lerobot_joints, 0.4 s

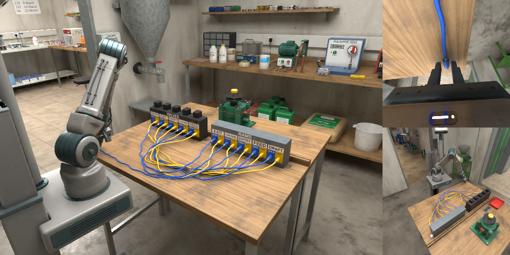R joints -21 39 37 132 3 -5 -50, 272 403 24, -5 49 -87, -100 -8 1, 22. Torso joints 492. Base. Camera -186 -860 664, 61 68 -41, 73 -68 -4
{"j1.pos": -20.7, "j2.pos": 38.5, "j3.pos": 37.0, "j4.pos": 131.7, "j5.pos": 2.8, "j6.pos": -4.7, "j7.pos": -50.3, "grip.pos": 20, "t1.pos": 492.1, "forward.pos": 0.0, "left.pos": 0.0, "turn_left.pos": 0.0}

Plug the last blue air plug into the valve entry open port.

{"j1.pos": -21.5, "j2.pos": 40.2, "j3.pos": 35.9, "j4.pos": 131.4, "j5.pos": 2.5, "j6.pos": -6.1, "j7.pos": -50.7, "grip.pos": 20, "t1.pos": 492.0, "forward.pos": -0.1, "left.pos": 0.0, "turn_left.pos": 0.0}
